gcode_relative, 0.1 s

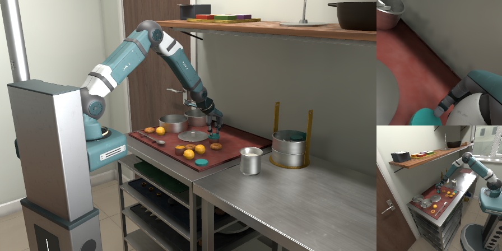R 672 -112 61, 0 0 -100, 98 -21 0, 14, tips 15 26 125, 15 67 126, 7 43 74. Base. Camera -692 -980 636, 76 57 -32, 59 -80 -2

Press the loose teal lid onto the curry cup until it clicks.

G91 G1 X-0.5 Y0.0 Z1.3 A0.0 B0.0 C0.0 S16.1
